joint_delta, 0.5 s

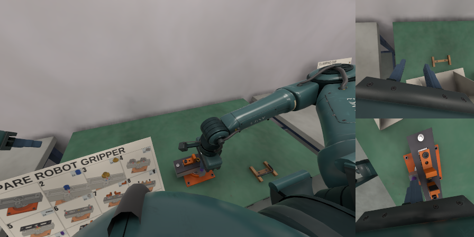R joints 98 52 -121 138 -106 70 0, 287 -185 969, 0 0 -100, 100 -6 0, 0. L joints 109 85 -107 114 -94 62 13, 466 376 1105, 47 -15 -87, -30 -95 1, 48. Torso joints 493. Base. Head -17 43. Camera 108 -24 1427, 70 -22 -68, -29 -96 0

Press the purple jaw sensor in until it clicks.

R484492486486479485502500 L500496500496502501500500 T498 B500500500
